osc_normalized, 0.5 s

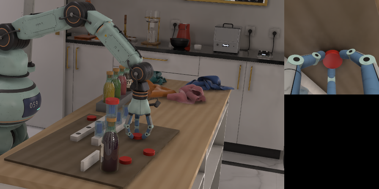R 625 -109 28, -1 0 -100, 38 -92 0, 35, tips 0 -23 146, 23 13 146, -24 13 146. Base. Camera 1070 -1643 604, -26 93 -25, 96 29 6

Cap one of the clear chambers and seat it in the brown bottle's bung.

[-0.239, -0.222, 0.364, 0.110, -0.083, 0.000, 0.71, 0.000, 0.000, 0.000, 0.000, 0.000, 0.000, 0.000, 0.000, 0.000, 0.000, 0.000, 0.000]
